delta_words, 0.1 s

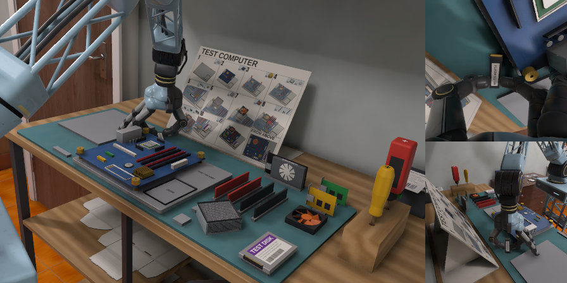R -131 499 1204, -9 99 12, -97 -6 -24, 14, tips 0 -22 158, 30 111 167, 0 15 160, -30 113 167. Base. Camera 514, 3 39 92, 100 -8 0

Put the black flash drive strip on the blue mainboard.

R right 2 up 8 tipaway 1 tipright 1 close 14t500503498i500492505m500495498r500495503 B500500500
